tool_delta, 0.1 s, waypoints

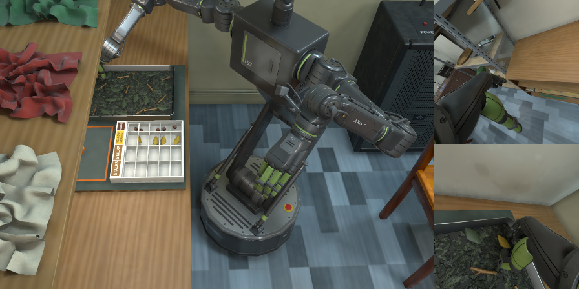R -445 1195 1358, -2 100 2, -73 -3 68, 18, tips 17 24 107, 17 70 108, 6 44 74, -10 40 66, -22 39 60. L 181 846 617, 0 100 0, 72 0 69, 96, tips 15 12 123, 21 -106 124, 4 -106 125, -13 -107 122, -28 -104 102. Base. Camera 1231, 4 77 64, 100 -5 0

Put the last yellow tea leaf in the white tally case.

R505501510500501501499t499501499i500500500m500500500r500500500l500500500 L500500500 B501500500
